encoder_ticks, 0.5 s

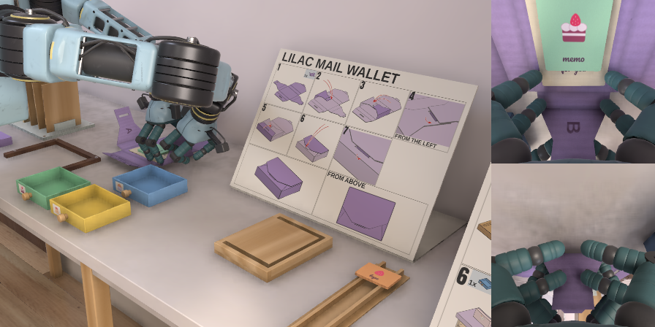R joints 82 72 -102 113 107 -54 -148, 416 -205 19, 2 51 -86, -100 3 0, 14, tips 19 -15 109, 19 15 109, -19 16 110, -19 -15 109. L joints 100 -17 -120 67 -65 60 73, 418 -152 11, 0 -9 -100, 100 -3 0, 64, tips 18 40 124, 19 -40 124, -19 -40 124, -19 40 124. Torso joints 613. Base. Camera -409 -1157 521, 68 63 -38, 68 -73 0
2986,2871,889,3331,3266,1431,359,14,19,-15,109,19,15,109,-19,16,110,-19,-15,109,3181,1860,687,2811,1304,2731,2882,64,18,40,124,19,-40,124,-19,-40,124,-19,40,124,613,0,0,2048

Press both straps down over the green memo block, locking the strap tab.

3054,2876,834,3341,3231,1403,392,14,19,-15,109,19,15,109,-19,15,109,-19,-15,109,3290,2032,748,3015,1318,2703,2898,64,19,40,124,19,-40,124,-19,-40,124,-19,40,124,612,0,0,2048
